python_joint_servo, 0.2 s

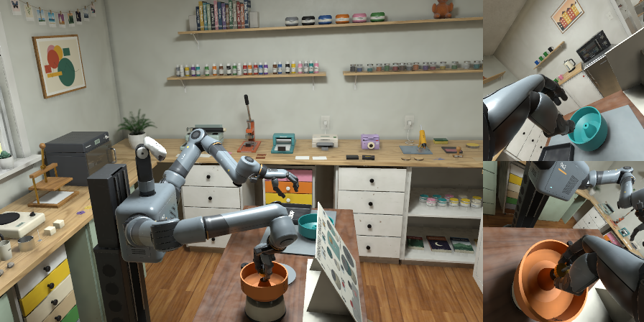R joints 101 72 -92 74 147 -100 -99, 551 -288 153, 1 1 -100, -56 83 0, 23, tips 16 25 123, 25 66 125, 6 63 124, -14 43 56. L joints -38 140 50 121 54 -56 99, 618 187 248, 45 8 -89, -87 -18 -45, 44, tips 17 -17 123, 26 -77 124, 6 -77 125, -15 -78 121. Torso joints 543. Base. Camera 688 -1488 943, -15 94 -31, 99 15 -5
right.servo_j([1.769, 1.265, -1.600, 1.294, 2.570, -1.749, -1.731])
right.gripper.move(0.023)
right.move_thumb(0.016, 0.025, 0.123)
right.move_index(0.025, 0.066, 0.125)
right.move_middle(0.006, 0.063, 0.124)
right.move_ring(-0.014, 0.043, 0.056)
left.servo_j([-0.666, 2.441, 0.868, 2.114, 0.940, -0.974, 1.727])
left.gripper.move(0.044)
left.move_thumb(0.017, -0.017, 0.123)
left.move_index(0.026, -0.077, 0.124)
left.move_middle(0.006, -0.077, 0.125)
left.move_ring(-0.015, -0.078, 0.121)
torso.move(0.543)
base.move(0.000, 0.000, 0.000)

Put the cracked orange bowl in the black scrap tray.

right.servo_j([1.787, 1.259, -1.581, 1.268, 2.573, -1.787, -1.712])
right.gripper.move(0.008)
right.move_thumb(0.017, 0.037, 0.120)
right.move_index(0.024, 0.059, 0.123)
right.move_middle(0.006, 0.059, 0.122)
right.move_ring(-0.013, 0.043, 0.056)
left.move_thumb(0.017, -0.017, 0.124)
left.move_middle(0.006, -0.078, 0.124)
left.move_ring(-0.016, -0.078, 0.121)
